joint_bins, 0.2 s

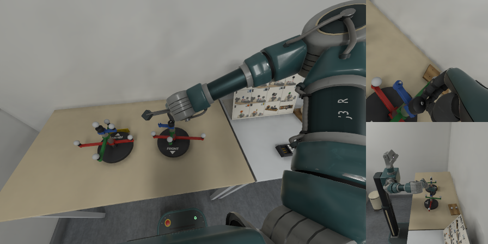R joints 115 30 -125 125 -127 61 -80, 489 -21 185, 2 -1 -100, 99 15 2, 0, tips 9 51 117, 21 56 125, 3 57 125, -10 44 56, -22 42 51. Torso joints 798. Base. Head -8 52. Camera 133 -18 632, 61 -8 -79, -14 -99 0

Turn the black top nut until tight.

128 128 128 128 128 128 128 0 128 128 128 128 128 128 128 128 128 128 128 128 128 128 128 128 128 128 128 128 128
